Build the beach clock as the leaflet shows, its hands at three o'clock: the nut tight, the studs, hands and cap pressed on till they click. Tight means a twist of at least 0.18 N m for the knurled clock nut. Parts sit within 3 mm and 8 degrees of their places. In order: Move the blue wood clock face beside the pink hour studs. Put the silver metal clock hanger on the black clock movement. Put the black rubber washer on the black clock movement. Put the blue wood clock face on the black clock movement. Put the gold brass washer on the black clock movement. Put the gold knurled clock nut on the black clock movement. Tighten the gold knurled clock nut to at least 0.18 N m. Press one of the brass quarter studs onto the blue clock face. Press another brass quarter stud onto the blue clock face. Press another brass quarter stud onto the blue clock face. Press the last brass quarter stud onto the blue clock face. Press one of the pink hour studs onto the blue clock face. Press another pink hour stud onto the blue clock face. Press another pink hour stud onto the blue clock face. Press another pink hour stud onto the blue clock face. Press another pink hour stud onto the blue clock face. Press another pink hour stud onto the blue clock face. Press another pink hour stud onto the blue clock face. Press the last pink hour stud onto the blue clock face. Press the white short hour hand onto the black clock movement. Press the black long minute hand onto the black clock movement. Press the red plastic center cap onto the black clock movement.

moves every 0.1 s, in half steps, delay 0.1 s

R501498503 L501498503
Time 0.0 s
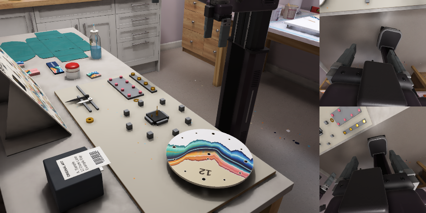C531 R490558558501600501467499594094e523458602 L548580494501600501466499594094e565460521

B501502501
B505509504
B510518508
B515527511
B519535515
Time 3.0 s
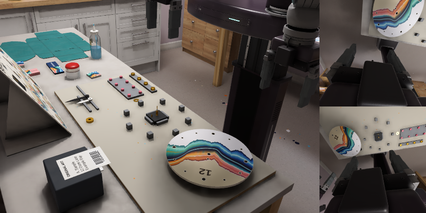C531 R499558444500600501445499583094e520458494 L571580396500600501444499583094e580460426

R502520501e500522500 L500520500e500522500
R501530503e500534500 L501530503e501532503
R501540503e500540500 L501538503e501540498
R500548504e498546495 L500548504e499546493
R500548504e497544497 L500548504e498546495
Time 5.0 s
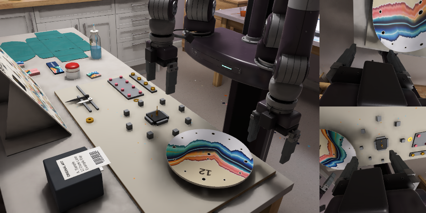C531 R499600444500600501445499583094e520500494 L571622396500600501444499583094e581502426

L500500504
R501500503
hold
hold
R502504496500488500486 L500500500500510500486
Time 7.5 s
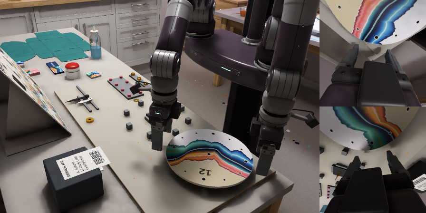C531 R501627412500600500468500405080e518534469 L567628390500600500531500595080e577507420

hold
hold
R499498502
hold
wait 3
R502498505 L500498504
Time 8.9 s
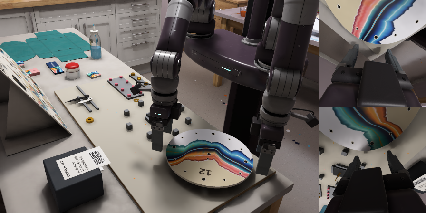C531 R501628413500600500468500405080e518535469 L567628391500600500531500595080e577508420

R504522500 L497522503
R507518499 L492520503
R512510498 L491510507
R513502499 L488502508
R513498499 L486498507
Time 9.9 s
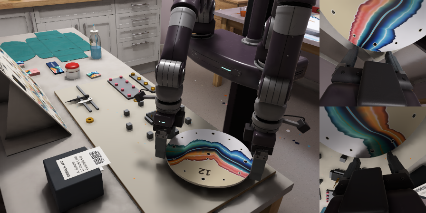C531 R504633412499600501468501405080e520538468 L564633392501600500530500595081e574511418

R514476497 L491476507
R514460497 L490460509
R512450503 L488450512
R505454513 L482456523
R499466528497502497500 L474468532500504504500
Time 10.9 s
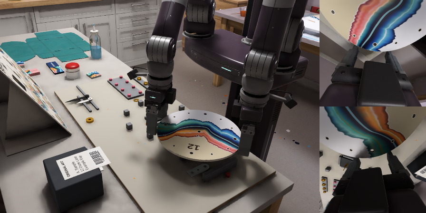C531 R496622427498600500464499407081e515519479 L556622405502600499533500594081e571501433

R481496561500506496500 L453496561502508505500
R481498561502506496500 L453498561502510505500
R481498561502506496500 L451496560500510506500
R482498560499508497500 L451496560500510506500
R481496561499508497500 L451496560
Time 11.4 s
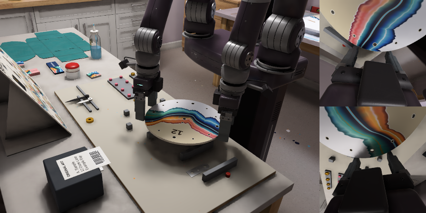C531 R487622444499600500460499408081e510513488 L546622420502600499538500593081e566500441

R480496559500508496500 L451496560502510505500
R480498559502508496500 L449494559501510507500
R479498561501508498500 L449494559501510507500
R481498561500508496500 L449496559501510507500
R481498561500508496500 L451496562501510507500
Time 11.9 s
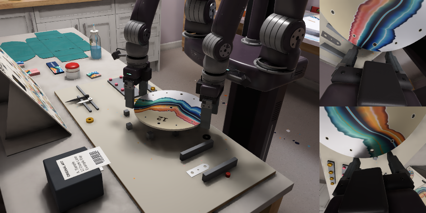C531 R479621462498600500456499410081e505508497 L536622434503600499542500591081e560501449

R479500561501508498500 L449494561501510507500
R479498561501508498500 L449494561503510508500
R479498561500508496500 L449496561504510506500
R481500561500510496500 L449496561502512505500
R481500561 L449494561501512507500
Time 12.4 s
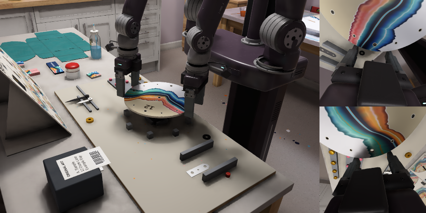C531 R470621479499600499452499413081e499506507 L526622449503600499546499589081e554502457

R480498559502508496500 L451494562503510508500
R482498560502508496500 L451494562503510508500
R482500560501510498500 L451494562503510508500
R481500561 L450492564503512508500
R479498561500508496500 L450494564504512506500
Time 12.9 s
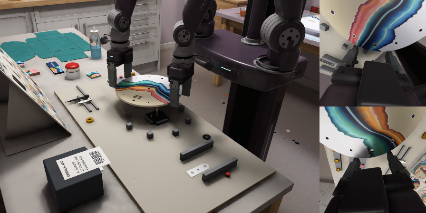C531 R462621497498600500447499415081e494505516 L516622464503600498551500586081e549504465

R482500560500510496500 L451494562504510506500
R480500559499510497500 L451494562504510506500
R482500560501510498500 L450494564504512506500
R482500560 L452494564
R483500558500508496500 L452492564505510509500
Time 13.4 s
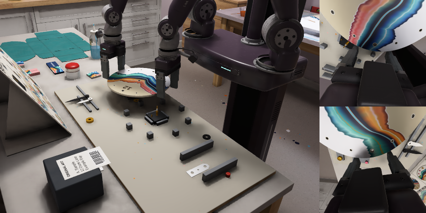C531 R453621514498600500443499418081e490505527 L506622478503600498555500584081e543508473

R483502558500510496500 L452494563505512509500
R484504554 L454498559
R489516543499508497500 L462510549504510506500
R497528529 L469520537
R503534514 L478528526
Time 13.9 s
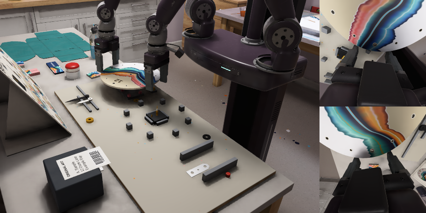C531 R446624530499600500439499420081e484509534 L497625491503600498559500581081e538514480

R510536502 L484530517
R512530496 L489522511
R513518495 L489512511
R513508495 L490502509504506506500
L490496509
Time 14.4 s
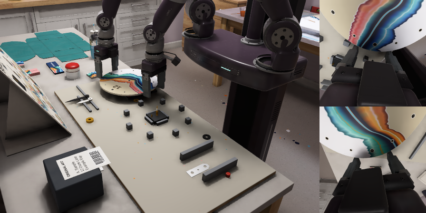C531 R445632531498600500439499421081e481513535 L496632493502600498559500581081e535519481

hold
hold
R517502490500504496500 L490496504
R521504485500506496500 L491498501502508505500
R521508487 L491500501
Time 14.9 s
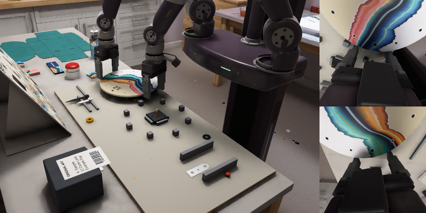C531 R445632531498600501439500421081e481513534 L496633492503600498559500580081e535519480

R518512488 L488502504
R516512492 L486504507
R516510494497504497500 L487502510
R516506494 L487498510
hold
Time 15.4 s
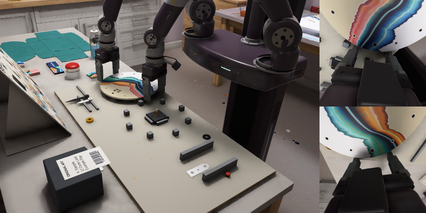C531 R446634530498600501438499421081e480515534 L496635491502600498560500580081e534521480

R516504494498504495500
hold
hold
R510502496 L493498506505506504500
R507502499 L499498502
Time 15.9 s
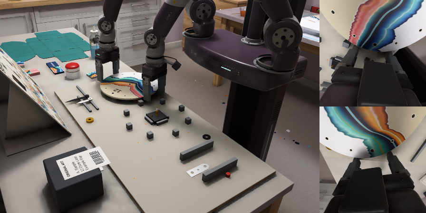C531 R446634530498600500438499422081e479515534 L496635491501600498560500580081e534521480

R501500503 L508494497
R496500505 L514490493
R491496507 L514476486
R492496510 L512462481500500500460
R495498507 L520468463500494500460
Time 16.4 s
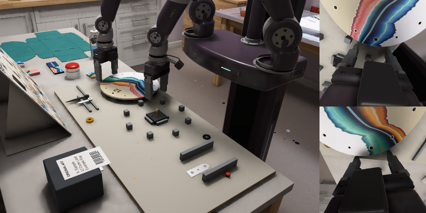C531 R444635532500600500437500422080e478516535 L498630488500600500561500579069e538516478

L529482436500490500470
L537488416500488500500
L544488404500486500500
L544488399498486499500
L546490400498486499500
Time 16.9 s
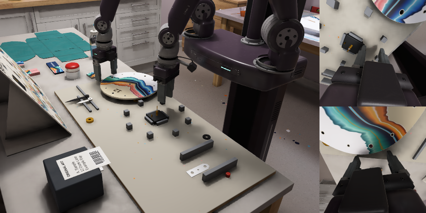C531 R443635532500600500437500423080e478516535 L508626466499600501552500585039e544508464

L546488400498484499500
L544488399498484499500
L547490398496484498500
L547490398496484498500
L544488399498486499500
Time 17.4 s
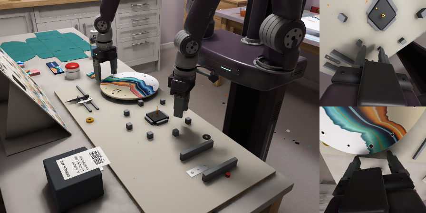C531 R443635532500600500437500423080e478516536 L520623439499600501539500592039e552504449

L546488400498486499500
L547488398496484498500
L547488398497484497500
L544488399497484497500
L543488401496486498500
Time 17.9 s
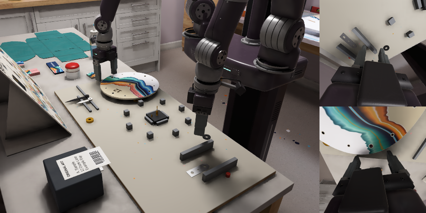C531 R443635532500600500437500423080e478516536 L533620409500600501524499597039e560503435

L541488411498488499500
L534490428498488499500
L523496451
L512502470496496498500
L508506486
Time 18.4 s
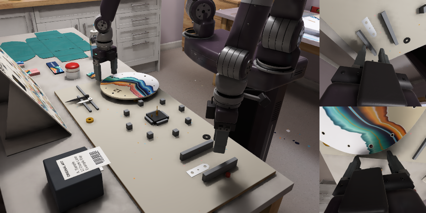C531 R443635532500600500437500423080e478516536 L539619395500600500517500599039e564505427

L504508495
hold
hold
hold
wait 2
R503498499 L501500498
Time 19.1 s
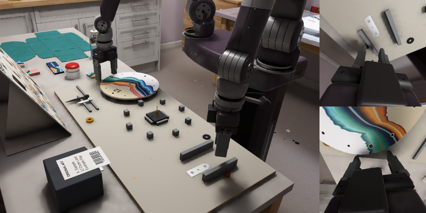C531 R443635532500600500437500423080e478516536 L539620394500600500517500599039e564505426

hold
hold
hold
L494502500500486500500
L481506499502470501500
L465510496502450501500
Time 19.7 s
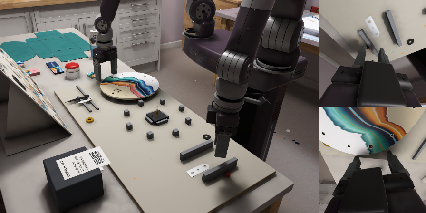C531 R444635532500600500437500423080e478516535 L538621393500600500509500600039e562507425

L452512495500432500500
L450514495499428502500
L457514495499436502500
L468510498499454502500
L481510499499470502500
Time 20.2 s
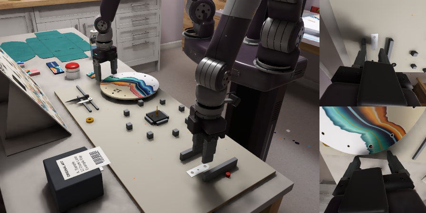C531 R443635532500600500437500423080e478516535 L526625392501600500452500588039e554512423

L492514499501486503500
L498518499
L502516501500500500500
L502510501
L502506501
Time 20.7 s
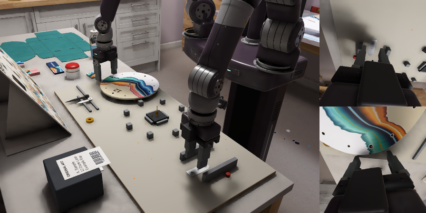C531 R443635532500600500437500423080e478516535 L524629392500600500444500583039e552515422

hold
hold
hold
L502500501
L503504503499502502500
L503508503
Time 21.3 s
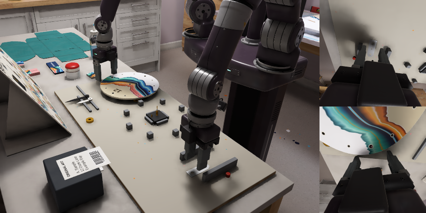C531 R443635532500600500437500423080e478516535 L524631392500600500445500583039e552516421

L504508502
L502510501
L502510501
L502510501
L502510501
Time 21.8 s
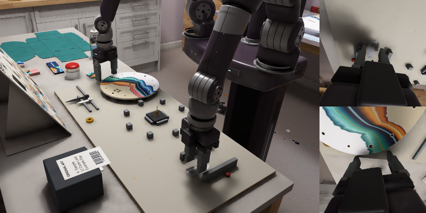C531 R443635532500600500437500423080e478516535 L524634392500600500445500583039e551518421

L502510501
L502508501
L502508501
L502510501
L502510501
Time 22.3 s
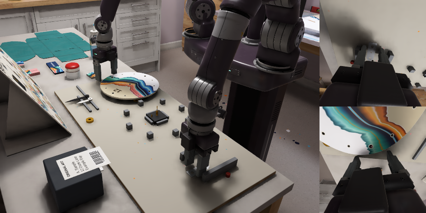C531 R443635532500600500437500423080e478516535 L524637392500600500445500583039e550520420

L502510501
L502510501
L503508499
L502498501
hold
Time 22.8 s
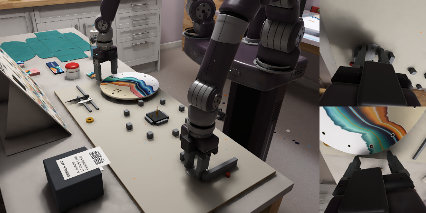C531 R443635532500600500437500423080e478516535 L524638392500600500445500583039e550521419

hold
hold
hold
hold
L503498499
L503498499500500500478
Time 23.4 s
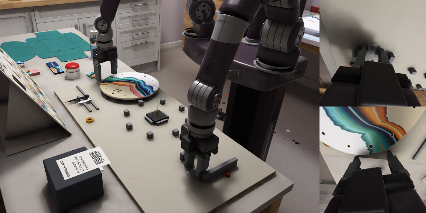C531 R443635532500600500437500423080e478516535 L524638392500600500445500583039e550521419

hold
hold
hold
L502496501
L502486501
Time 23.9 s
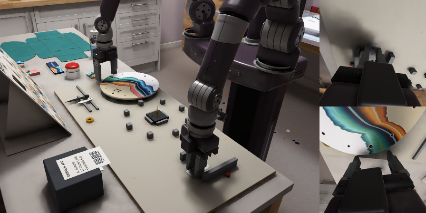C531 R443635532500600500437500423080e478516535 L524638392500600500445500583023e550521419

L502474501
L502460501
L502452501
L501468503
L502490501
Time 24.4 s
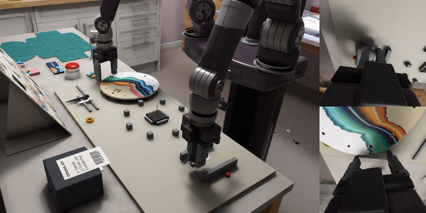C531 R444635532500600500437500423080e478516535 L524629392500600500445500583023e553514422

hold
hold
L498496510500514500500
L493494521500530500500
L485492535500550500500
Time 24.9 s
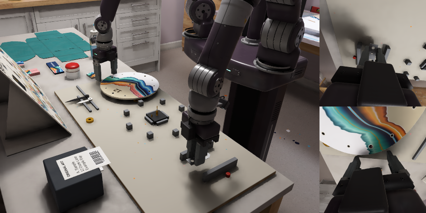C531 R443635532500600500437500423080e478516535 L523628394500600500454500589023e552514423

L479492550500568500500
L476490557500578500500
L475488559500584500500
L475490559500584500500
L476490557500584500500
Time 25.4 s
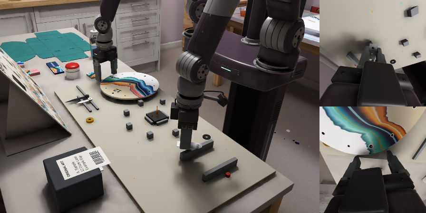C531 R443635532500600500437500423080e478516535 L516626409500600499527501596023e549511433

L476490557501584498500
L475488559500584500500
L475488559502584501500
L475490559502584501500
L476490557500584500500
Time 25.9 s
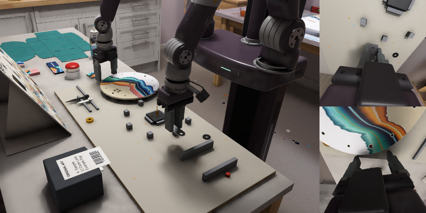C531 R443635532500600500437500423080e478516535 L509623425500600500589500546023e546508442

L476488557500584500500
L475490559502584501500
L475492559502584501500
L476492557500582500500
L476492557500582500500
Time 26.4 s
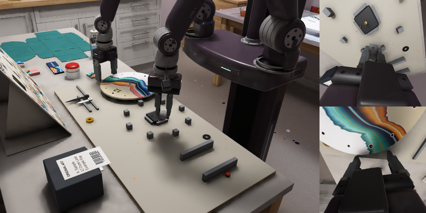C531 R443635532500600500437500423080e478516535 L502621441500600499595499468023e543508451

L477492555502580501500
L479494550502572501500
L485496537502558501500
L489498526502542501500
L495504513500522500500
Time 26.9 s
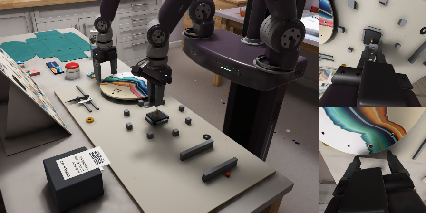C531 R443635532500600500437500423080e478516535 L496620453500600500558500419023e541509458

L500510506
L501512503
L502508501501500503500
L503504499
hold
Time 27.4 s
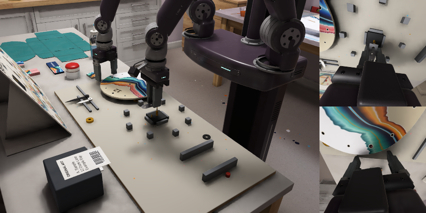C531 R443635532500600500437500423080e478516535 L496623454500600500556500417023e539510458

hold
hold
L503506499
L505514498
L505514498
L503512497
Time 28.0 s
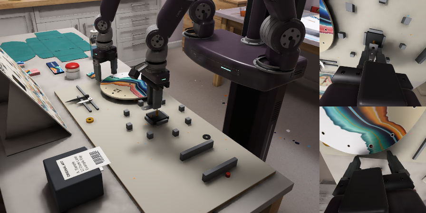C531 R443635532500600500437500423080e478516535 L496625454500600500556500417023e538512458

L503508499
hold
hold
hold
L503500499
L503502499
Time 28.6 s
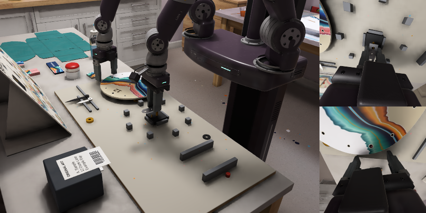C531 R443635532500600500437500423080e478516535 L496626454500600500556500417023e538512458

L503504499
L503506499
L503508499
L502508501
L502508501
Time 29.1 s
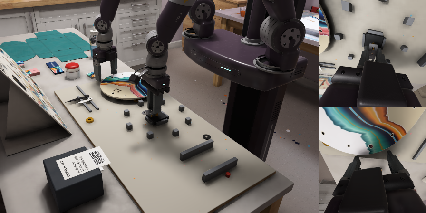C531 R443635532500600500437500423080e478516535 L496629454500600500556500417023e536514457

L503508499
L503508499
L503508499
L503508499
L502508501
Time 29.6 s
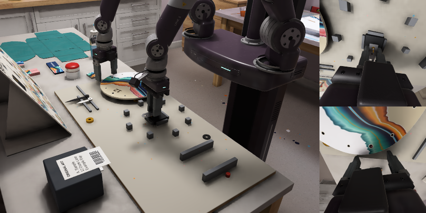C531 R443635532500600500437500423080e478516535 L496631454500600500556500417023e535516457

L502508501
L503508499
L503508499
L503508499
L503506499
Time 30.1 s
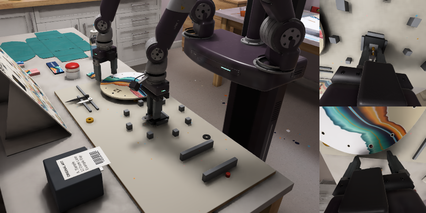C531 R443635532500600500437500423080e478516535 L496634454500600500556500417023e534517457

hold
L503498499
hold
hold
hold
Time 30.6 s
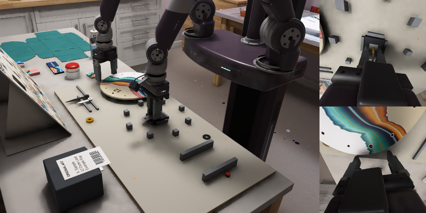C531 R443635532500600500437500423080e478516535 L496634454500600500556500417023e534517457

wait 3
L502498501500500500515
L502496501500500500511
hold
hold
L503496499
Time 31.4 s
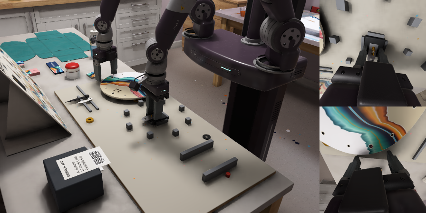C531 R443635532500600500437500423080e478516535 L496634454500600500556500417034e534517457

L503484499
L504468500
L508452497
L514446493500498500507
L533460483500492500500
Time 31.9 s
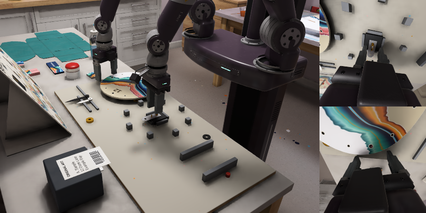C531 R443635532500600500437500423080e478516535 L497624453499600500556500417041e539510457

L555480471501484498500
L574494457501478498500
L588504450498474499500
L592512450498472499500
L592520450499474497500
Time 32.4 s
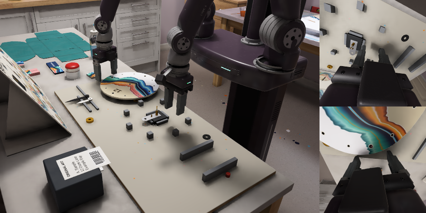C531 R443635532500600500437500423080e478516535 L517623442499600500572501431041e550504451

L590522451499474497500
L585522453498476499500
L571520460498480499500
L554520470499484497500
L530520484
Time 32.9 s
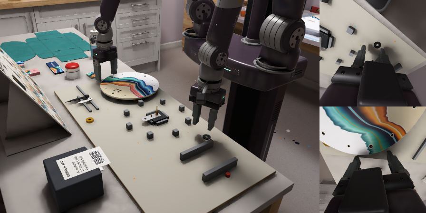C531 R444635532500600500437500423080e478516535 L537629431500600500585500447041e556505442

L513522495498496499500
L505518498
L503510499500500500500
L501504498
hold
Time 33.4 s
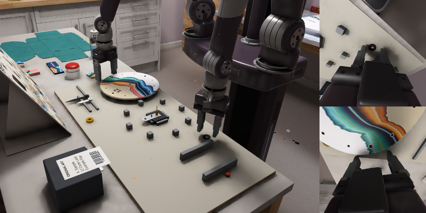C531 R443635532500600500437500423080e478516535 L538633430500600500586500448041e554508440

hold
hold
L502502501
L502504501
L502506501
L502506501
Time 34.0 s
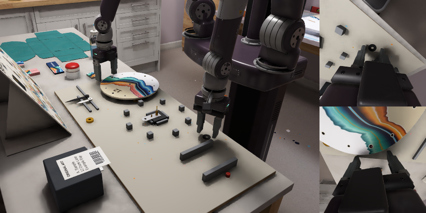C531 R443635532500600500437500423080e478516535 L538634430500600500586500448041e554509440

L503506499
L503506499
L502508501
L502508501
L500510500
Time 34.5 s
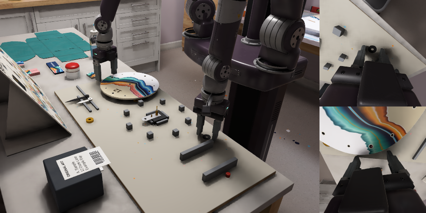C531 R443635532500600500437500423080e478516535 L538636430501600500586500448041e552511439

L501510498
L503508499
L502498501
hold
hold
